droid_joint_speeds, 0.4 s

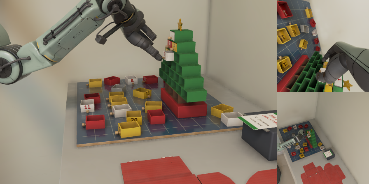R joints 20 28 100 48 -94 -105, 719 -61 192, 71 -3 -71, 4 100 0, 29, tips 19 23 148, 19 90 150, 8 52 89, -13 49 79. Torso joints 636. Base. Camera 460 -938 363, 22 93 -31, 97 -23 -1

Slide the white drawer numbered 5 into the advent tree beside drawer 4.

[-0.10, 0.03, -0.07, -0.06, 0.09, 0.02, 0.75, 0.000, 0.000, 0.000, 0.000, 0.000, 0.000, 0.000, 0.000, 0.000, 0.000, 0.000, 0.000, 0.000, 0.000, 0.000, 0.000]
